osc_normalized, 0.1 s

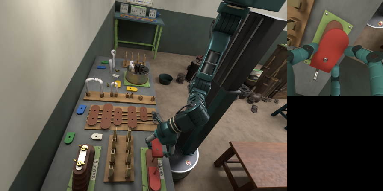R 433 370 137, -1 -3 -100, -98 18 1, 51, tips 0 -44 152, 24 14 152, -25 14 152. Base. Camera 664 661 699, -26 -73 -64, -97 21 16

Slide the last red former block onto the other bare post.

[0.001, 0.002, -0.018, 0.000, 0.000, 0.000, 0.52, 0.000, 0.000, 0.000, 0.000, 0.000, 0.000, 0.000, 0.000, 0.000, 0.000, 0.000, 0.000]
